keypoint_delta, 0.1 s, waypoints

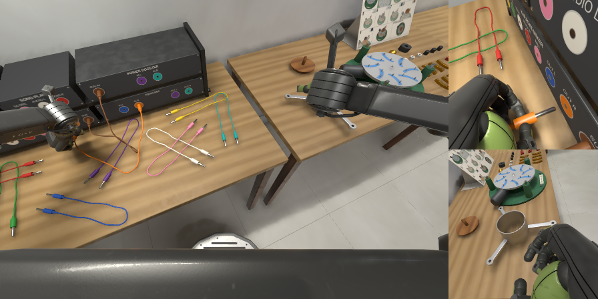R 244 371 431, -23 67 71, 97 17 16, 14, tips 17 27 106, 17 68 108, 6 44 74, -10 40 66, -22 39 59. L -556 585 413, -2 89 46, 90 -19 39, 1, tips 19 -34 106, 19 -55 108, 6 -46 62, -10 -44 55, -22 -42 50. Base. Head 0 58. Camera 640, 0 85 52, 100 0 0

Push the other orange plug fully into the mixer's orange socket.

R500500500495499498504500500t500500500i500500500m500500500r500500500l500500499 L499499508497503496505501500t500487493i504518488m500500500r500500500l500500500 B500500500 E502497
